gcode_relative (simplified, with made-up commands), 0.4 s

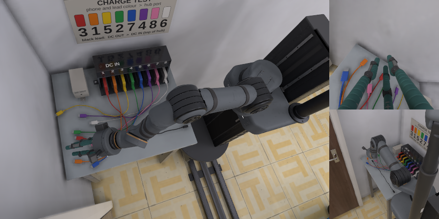R 827 34 90, 79 -20 -58, 56 -14 82, 29. Base. Camera 678 267 960, -27 -32 -91, -94 30 17

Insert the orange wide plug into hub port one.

G91 G1 X1.1 Y0.1 Z-6.3
